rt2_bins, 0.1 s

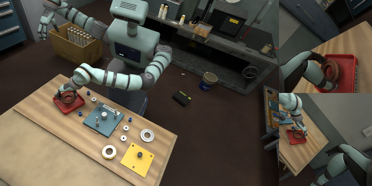R 437 -316 265, 0 0 -100, 100 0 0, 81, tips 13 -10 103, 18 89 104, 3 90 105. L 612 -122 63, 0 0 -100, -51 86 0, 60, tips 13 -3 105, 20 -76 106, 5 -76 105. Base. Camera 1004 312 740, -66 -13 -74, -36 92 16

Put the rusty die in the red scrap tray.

0 128 128 128 128 128 128 0 128 128 128 128 128 128 128 128 128 128 128 122 128 128 128 111 128 128 128 128 128 128 128 128 128 128 128 128
